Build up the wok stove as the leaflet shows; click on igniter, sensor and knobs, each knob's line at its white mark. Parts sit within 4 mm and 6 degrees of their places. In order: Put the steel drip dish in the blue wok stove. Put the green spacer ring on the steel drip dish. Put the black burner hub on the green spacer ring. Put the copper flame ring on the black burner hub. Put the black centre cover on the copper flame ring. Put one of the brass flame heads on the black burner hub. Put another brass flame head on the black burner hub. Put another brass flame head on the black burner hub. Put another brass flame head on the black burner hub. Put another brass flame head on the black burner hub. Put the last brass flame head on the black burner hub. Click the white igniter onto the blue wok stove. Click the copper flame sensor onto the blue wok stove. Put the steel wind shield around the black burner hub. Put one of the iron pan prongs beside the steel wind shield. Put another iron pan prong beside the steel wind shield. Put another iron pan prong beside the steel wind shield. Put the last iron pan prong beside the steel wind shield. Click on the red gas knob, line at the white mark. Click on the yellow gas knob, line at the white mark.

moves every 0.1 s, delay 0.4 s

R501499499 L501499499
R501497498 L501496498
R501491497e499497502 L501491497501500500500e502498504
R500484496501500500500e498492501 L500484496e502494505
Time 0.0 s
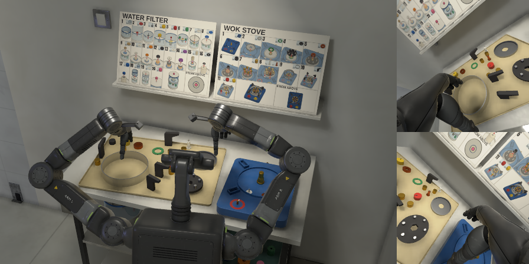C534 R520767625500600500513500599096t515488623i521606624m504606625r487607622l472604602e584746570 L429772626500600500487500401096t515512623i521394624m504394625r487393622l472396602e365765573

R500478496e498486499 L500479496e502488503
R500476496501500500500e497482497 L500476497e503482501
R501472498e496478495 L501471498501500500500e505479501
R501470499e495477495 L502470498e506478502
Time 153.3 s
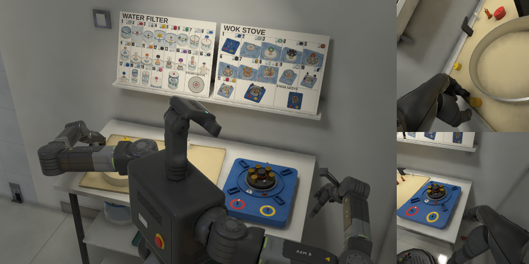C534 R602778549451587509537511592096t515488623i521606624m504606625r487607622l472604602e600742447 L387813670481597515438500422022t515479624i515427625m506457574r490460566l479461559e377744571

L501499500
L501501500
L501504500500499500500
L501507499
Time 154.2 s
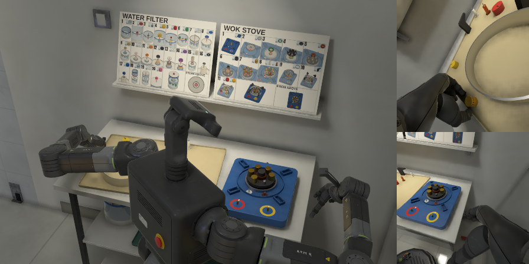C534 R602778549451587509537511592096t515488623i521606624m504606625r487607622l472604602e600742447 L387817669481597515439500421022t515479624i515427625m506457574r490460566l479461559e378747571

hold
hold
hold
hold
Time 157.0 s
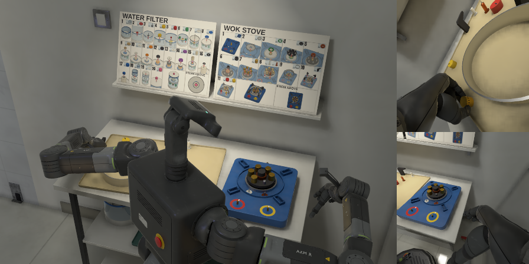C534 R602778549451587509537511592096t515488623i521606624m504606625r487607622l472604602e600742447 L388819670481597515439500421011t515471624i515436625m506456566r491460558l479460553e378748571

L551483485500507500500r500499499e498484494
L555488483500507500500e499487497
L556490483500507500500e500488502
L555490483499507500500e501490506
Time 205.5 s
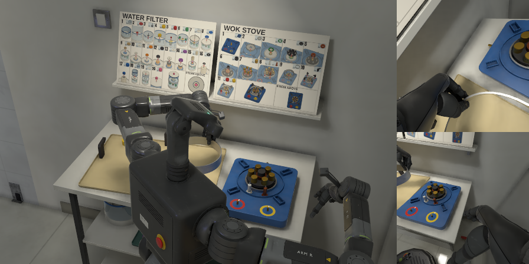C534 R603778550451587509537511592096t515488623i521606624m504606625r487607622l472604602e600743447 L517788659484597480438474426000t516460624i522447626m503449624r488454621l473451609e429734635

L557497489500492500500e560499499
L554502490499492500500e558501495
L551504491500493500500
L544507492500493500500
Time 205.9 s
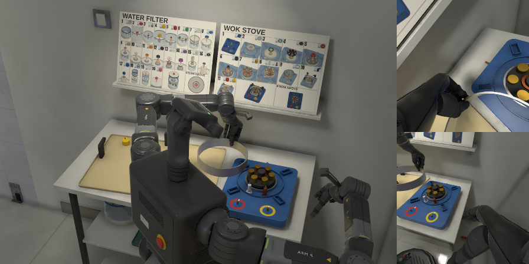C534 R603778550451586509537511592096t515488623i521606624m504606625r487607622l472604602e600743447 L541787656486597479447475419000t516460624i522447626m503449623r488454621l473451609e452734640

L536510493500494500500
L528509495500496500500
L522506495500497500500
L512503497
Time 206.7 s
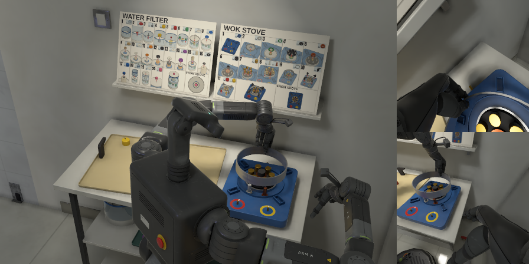C534 R603778549451586509537511592096t515488623i521606624m504606625r487607622l472604602e600743446 L574792650489597477462475411000t516460624i522447626m503449623r488454621l473451609e489736634

hold
L498501499497500500500
L497504500496500499500
L497511500
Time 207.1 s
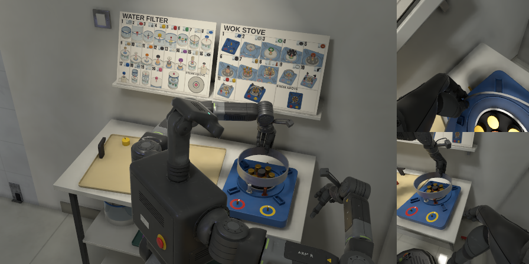C534 R603778549451586509537511592096t515488623i521606624m504606625r487607622l472604602e600743446 L574792650490597477462475411000t516460624i522447626m503449623r488454621l473451609e490736634

L498517500
L499520499
L499520499499500500500
L499516499
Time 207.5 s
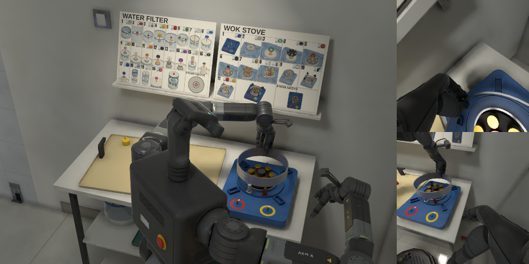C534 R603778549451586509537511592096t515488623i521606624m504606625r487607622l472604602e600743446 L574794650491596475462473412000t516460624i522447626m503449624r488454621l473451609e489737634

L499513499e502504499
L499506500i496525488m502510494
hold
hold
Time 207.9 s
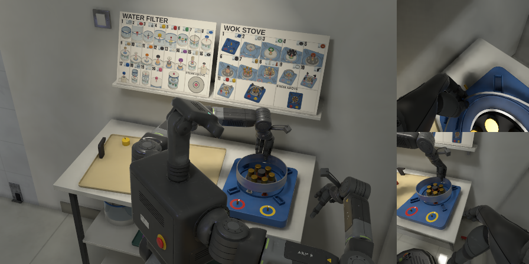C534 R603778549451586509537511592096t515488623i521606624m504606625r487607622l472604602e600743446 L574802650491596474462473412000t516460624i522447626m503449624r488454621l473451609e489741634

Lt502465481m500509495r500501499
hold
L499498499
hold
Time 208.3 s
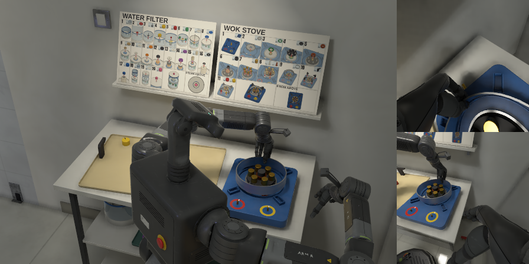C534 R603778549451586509537511592096t515488623i521606624m504606625r487607622l472604602e600743446 L574806650491596474462473412000t516460624i522448626m506449624r488454621l473451609e489742634

L497498499
hold
hold
hold
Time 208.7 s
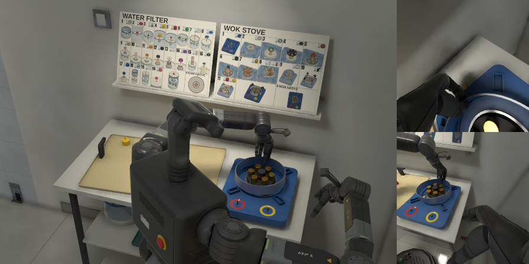C534 R603778549451586509537511592096t515488623i521606624m504606625r487607622l472604602e600743446 L574805650491596474462473412000t516460624i522448626m506448624r487453621l473451609e489742634

L503498498501500502500
L506498497503500504500
L505497497503500503500
hold
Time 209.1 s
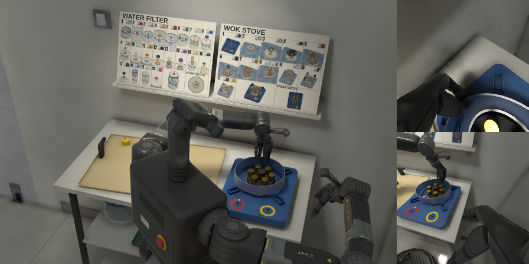C534 R603778549451586509537511592096t515488623i521606624m504606625r487607622l472604602e600743446 L573805650491596474462473412000t516460624i522448626m506448624r487453621l473451609e489742634

L499498500
Lt503465481m499510494
hold
hold
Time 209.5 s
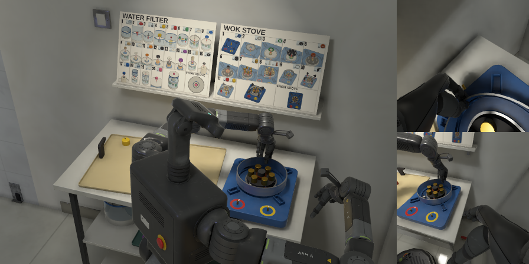C534 R603778549451586509537511592096t515488623i521606624m504606625r487607622l472604602e600743446 L575805649488597478463475411000t516460624i522448626m506448624r487453621l473451609e492741633

hold
L499499499
L498500499
L498502499
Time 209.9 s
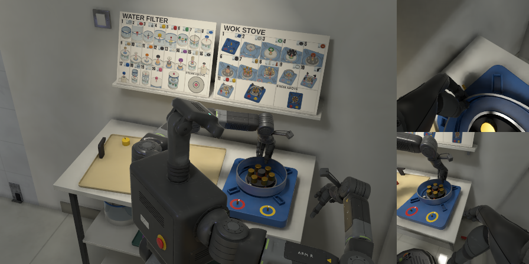C534 R603778549451586509537511592096t515488623i521606624m504606625r487607622l472604602e600743446 L575805649488597478462475411000t516460624i522448626m506448624r487453621l473451609e492741633

L498503500
L499504500m499511493
L499504500
L499504499
L499504499
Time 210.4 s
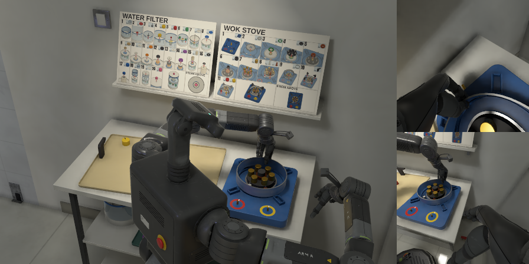C534 R603778549451586509537511592096t515488623i521606624m504606625r487607622l472604602e600743446 L575806649488597478462475411000t516460624i522448626m506448624r487453621l473451609e492742633

L499504499
hold
hold
hold
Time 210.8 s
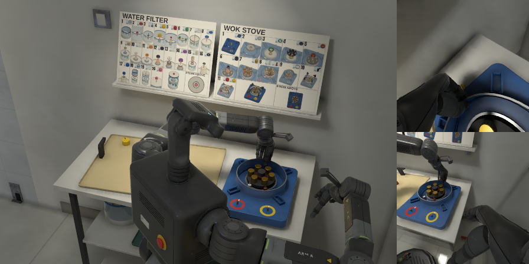C534 R603778549451586509537511592096t515488623i521606624m504606625r487607622l472604602e600743446 L575809649488597478462475411000t515460624i522448626m502450623r487453621l473451609e492743632

L499502499t502476489i497516493m502507496
L499503499t500494498i499504499m501502499r500501500
Lt500501500i501499500m500499500r500499500l500499500
L498501499t501501500i503498500m499498500r500498500l500498500
L498500499t500501500i501495501m499497500r500497500l500497500
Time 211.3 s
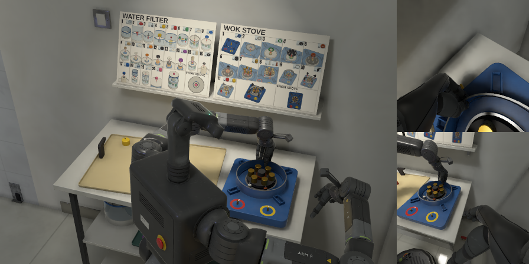C534 R603778549451586509537511592096t515488623i521606624m504606625r487607622l472604602e600743447 L575809649488597478462475411000t515460624i521448626m502450623r487453621l473451609e492744632

L498497499500500500500t500501500i501495501m499497500r500497500l500497500
L498492499t500505500i500489500m500493501r500492500l500493500
L498486499t500509499i500484498m500490502r500487500l500486500
L498481499500501500500t500506500i499488499r501490500
L497478499500502500500i499495499m502495502r500491500
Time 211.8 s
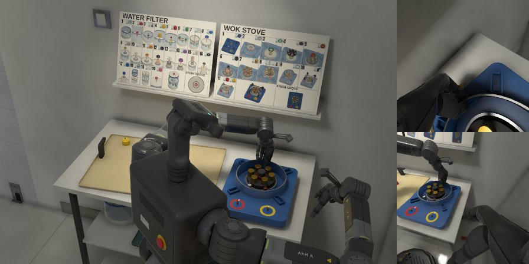C534 R603778549451586509537511592096t515488623i521606624m504606625r487607622l472604602e600743447 L575810649488597478463475411001t515464625i522448626m502448623r487451621l473449609e492744632

L496476499500503500500i500501500m502498501l500497500
L495477499501504500500e493487503
L495485499i500502500
L497493499
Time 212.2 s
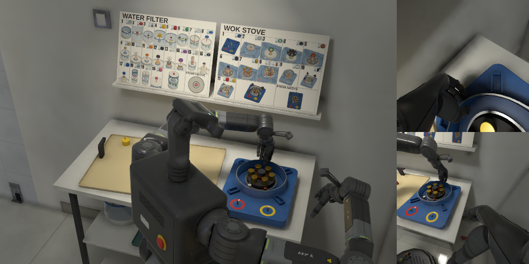C534 R603778549451586509537511592096t515488623i521606624m504606625r487607622l472604602e600743446 L574806649488597478462475411020t515471624i521434625m502438624r487440621l473436609e491742633

L499500499499500500500
L500499500
hold
Lt500501500i500498501m500499500
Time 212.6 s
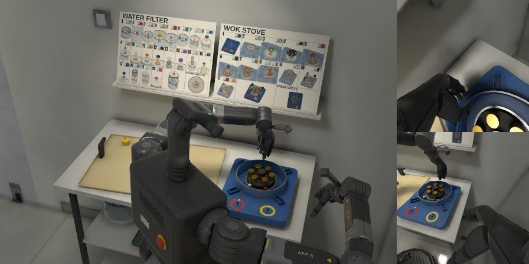C534 R603778549451586509537511592096t515488623i521606624m504606625r487607622l472604602e600743446 L573797649487597479458476412021t515471625i521435625m504436625r487435621l473434609e489738634

Lt500509501i501488502m501493501r501505498l500501500
Lt500524502i502475503m501479503r502519485l503512494
Lt500533500i502465499m502472503r503525466l506524480
Lt500531497m502471500r502518455l506525462
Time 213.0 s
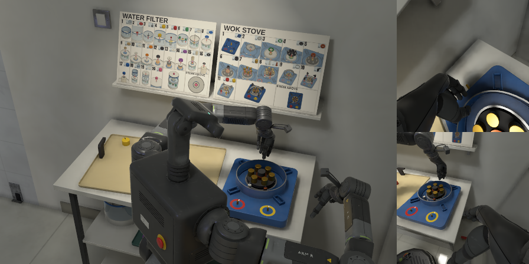C534 R603778549451586509537511592096t515488623i521606624m504606625r487607622l472604602e600743447 L573797649487597478458475413021t515471625i521436625m504436625r487435621l473434609e489738634

Li501485496m502477497r501505467l502513462
Lr500499481l501503476
Lr500500495l500499489
Lr500500498l500499496
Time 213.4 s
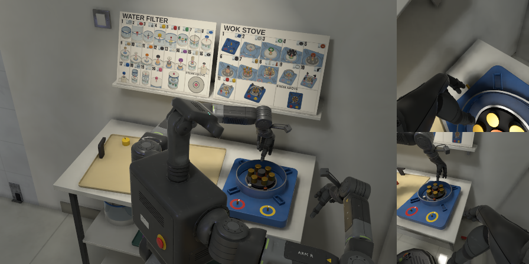C534 R603778549451586509537511592096t515488623i521606624m504606625r487607622l472604602e600743446 L573797649487597478458475413077t515499626i523404627m505412629r489459595l478454595e489738634

L498499499500501500500t500494501i500501500m500502500r500500498l500500497
L490495497501507499500t500488501i500506500m500508500
L481490496501514498500t500485501i500509500m500511500
L475488495500519498500t500487500i500507499m500511500
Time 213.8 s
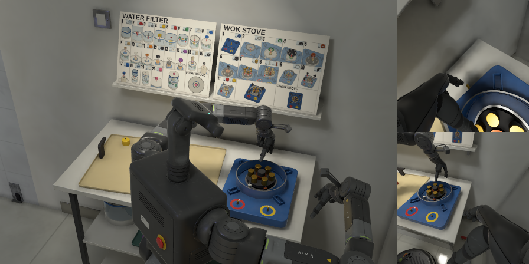C534 R603778549451586509537511592096t515488623i521606624m504606625r487607622l472604602e600743446 L573797649487597478458475413096t515512623i524397625m507394626r490460569l479461563e489738634

L474490495500520498500t500488500i500509499m500512500
L474491494500520498500t500486500i500510500m500512500
L474492494500520498500t500485500i500512500m500512500
L474493494499521498500t500488500i500512500m500512500
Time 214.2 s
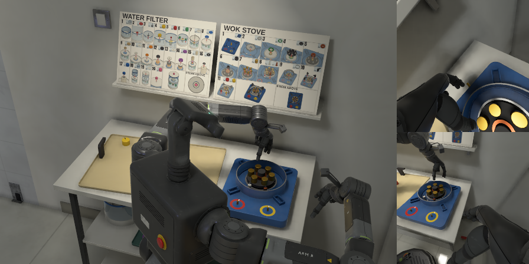C534 R603778549450586509537511592096t515488623i521606624m504606625r487607622l472604602e600743446 L568795648486597481447477418079t515498624i523406626m507403625r490460567l479461560e484737636

L474494494499521498500t500491500i500512500m500512500
L474496494499520498500t500497500i500512500m500513500
L474497494499520498500t500498500i500505500m500506500e470497501
L475497494499520498500t500501500
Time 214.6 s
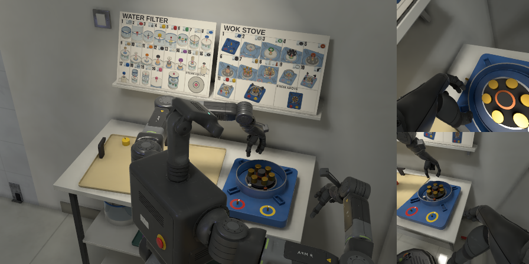C534 R603778549451586509537511592096t515488623i521606624m504606625r487607622l472604602e600743447 L558792646484598486426479436048t515482624i523419626m506418626r490460567l479461560e470737639

L474497494499520498500t500495499i500503499m500502499r500499499l500500499
L474497494498520498500t500499500i500502500m500502500
L474499494498520498500t500497499m500503499
L475499494498520498500t501491498i500505499m500505498r500500498l501499498
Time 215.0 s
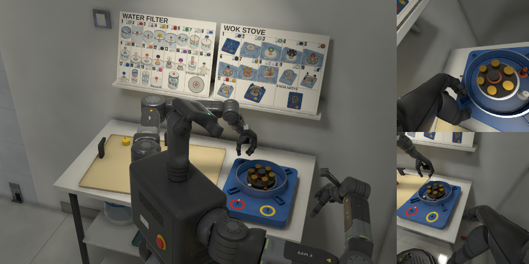C534 R603778549451586509537511592096t515488623i521606624m504606625r487607622l472604602e600743447 L548791644483598489411481460031t515476624i523431626m506431626r490460567l479461560e457736640

L474499494499520499500t500500501i500501500m499500500r500500501l501500500
L474499494498520499500t500502501i500499500m500498501r500500501l500500501
L474500494498520499500
L474501494498521499500t500502500
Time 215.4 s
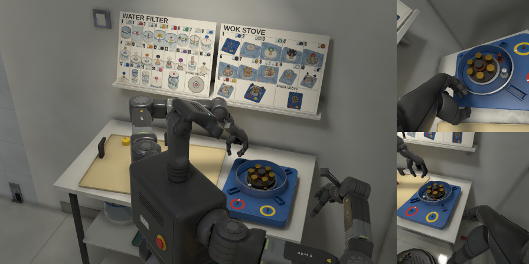C534 R603778549451586509537511592096t515488623i521606624m504606625r487607622l472604602e600744447 L538791642484598492402483486026t515473624i523432625m506433625r490459566l478461559e446737640

L474500494498520499500
L474500494498520499500
L474501494498520499500
L475501494498521499500
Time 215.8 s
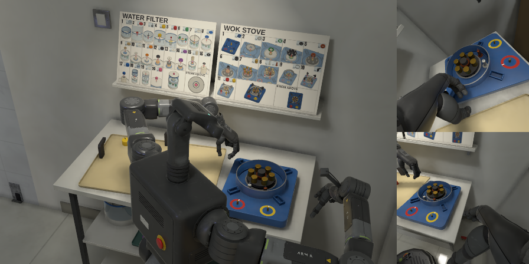C534 R603778550451586509537511592096t515488623i521606624m504606625r487607622l472604602e600744447 L528791640484598494402484514026t515473624i523433625m506432625r490460566l478461560e437737638

L475501494498521500500
L475501494498520500500
L474502494498520500500
L474502494497520500500
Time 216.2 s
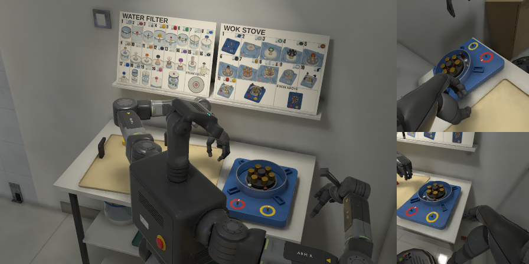C534 R603778550451586509537511592096t515488623i521606624m504606625r487607622l472604602e600744447 L518792638484599497410487541027t515474624i523433625m506432625r490460566l478461560e430737636

L475502494497520501500
L475501494498520501500
L475502494498520501500
L474502494498521501500
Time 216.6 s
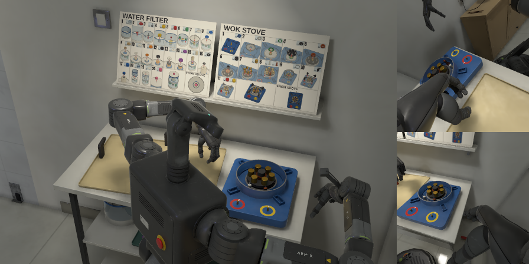C534 R603778550451586509537511592096t515488623i521606624m504606625r487607622l472604602e600744447 L508793636484599499425489565027t515474624i523433625m506432625r490460566l478461560e426737634

L475502494498520501500
L475502494498520501500
L475502494498520501500
L475503494498520502500
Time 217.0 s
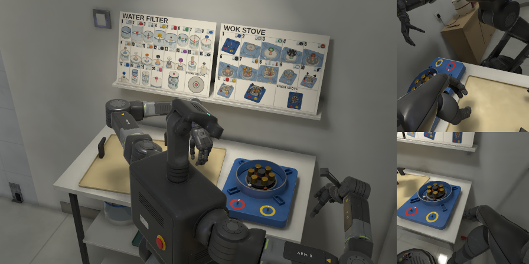C534 R603778550451586509537511592096t515488623i521606624m504606625r487607622l472604602e600744447 L497794634483599500446491584027t515474624i523433625m506432625r490460566l478461560e424737633

L475503494498520502500
L475503494498520502500
L475502493498520502500
L475502493499520502500
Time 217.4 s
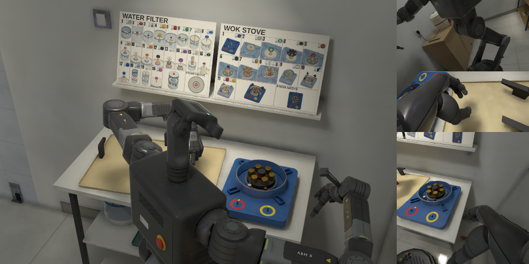C534 R603778549451586509537511592096t515488623i521606624m504606625r487607622l472604602e600744447 L487795633483598502471493596027t515474624i523433625m506432625r490460566l478461560e421737632

L475503494499520502500
L475503494499520502500
L475503494499520502500
L475503494499520503500
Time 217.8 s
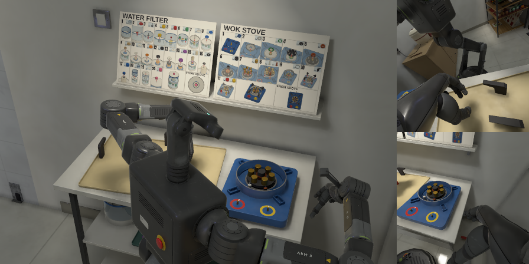C534 R603778549451586509537511592096t515488623i521606624m504606625r487607622l472604602e600744447 L477796630481598505499495600027t515474624i523433625m506432625r490460566l478461560e419737631

L475504494499520503500
L476505493499520502500
L475506493499520502500
L477507494499518503500
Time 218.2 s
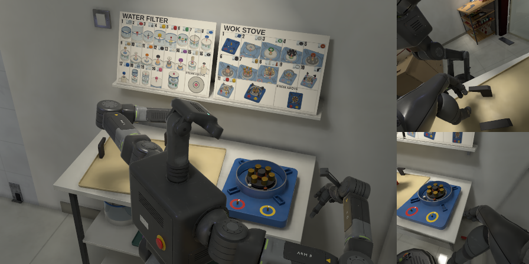C534 R603778549451586509537511592096t515488623i521606624m504606625r487607622l472604602e600744447 L467798629481598509527496596027t515474624i523433625m506432625r490460566l478461560e416736629

L479508495500517503500
L487506496500510501500
L495502498500505500500
hold
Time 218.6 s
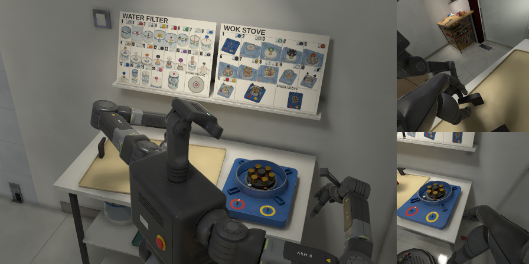C534 R602778549451586509537511592096t515488623i521606624m504606625r487607622l472604602e600744447 L457800627481597513553499585027t515474624i523433625m506432625r490460566l478461560e412734626

hold
hold
hold
hold
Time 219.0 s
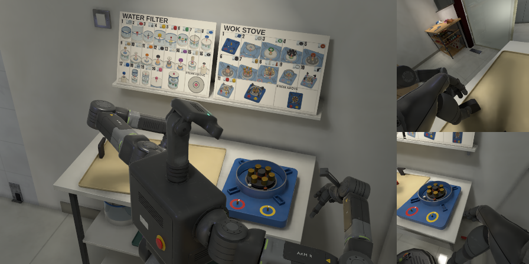C534 R602778549451586509537511592096t515488623i521606624m504606625r487607622l472604602e600744447 L452803626482597515563500578027t515474624i523433625m506432625r490460566l478461560e409733625

hold
L501500500
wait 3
Re499496500 L500502499e502495501
L499506499
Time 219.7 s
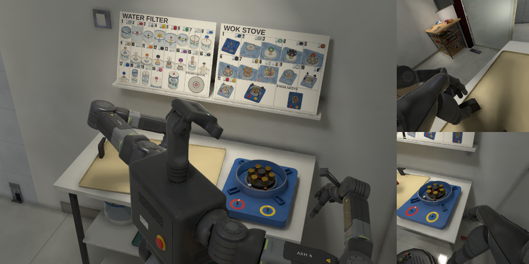C534 R602778549451586509537511592096t515488623i521606624m504606625r487607622l472604602e600744447 L453803626481597515563500578027t515474624i523433625m506432625r490460566l478461560e410733625

L500511499
L500515499
L501514500
L500511500501499500500
L500506499
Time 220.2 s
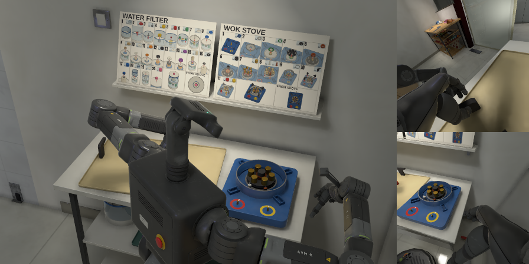C534 R602777549451587509537511592096t515488623i521606624m504606625r487607622l472604602e600742447 L453804626481597515563500578027t515474624i523433625m506432625r490460566l478461560e410732626

hold
hold
hold
Lt500497500i500502500m500503500
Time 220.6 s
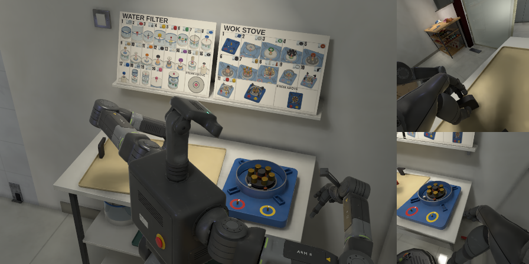C534 R602778549451586509537511592096t515488623i521606624m504606625r487607622l472604602e600743447 L453810626481597515563500578027t515474624i523433625m506432625r490460566l478461560e412734627

Lt500495500i500504500m500505500
Lt500495500i500504500m500505500
Lt500496500i500505500m500505500
Lt500496500i500505500m500505500
Lt500496500i500505500m500505500
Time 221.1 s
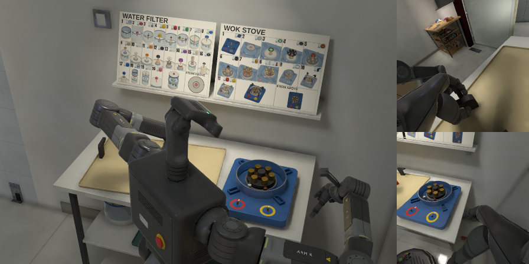C534 R602778549451586509537511592096t515488623i521606624m504606625r487607622l472604602e600743447 L453810626481597516562499578027t515474624i523433625m506432625r490460566l478461560e412734627

Lt500496500i500505500m500505500
Lt500499500i500501500m500501500
Lt501491497i499503498m500504497r500500499l501500499
Lt502483494i499506497m499507496r500500497l501500497
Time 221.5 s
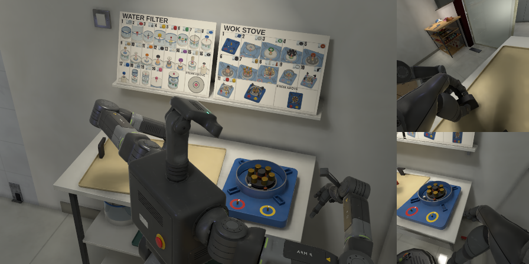C534 R602778549451586509537511592096t515488623i521606624m504606625r487607622l472604602e600743447 L453810626481597516562499578014t515468624i523439625m506439625r490460566l478461560e412734627

Lt502479492i499509496m499510495
Lt502481493r500500497l501500497
Li498509497r500500497l501500498
Lr500500497l500500498
Lr500500497l500500498
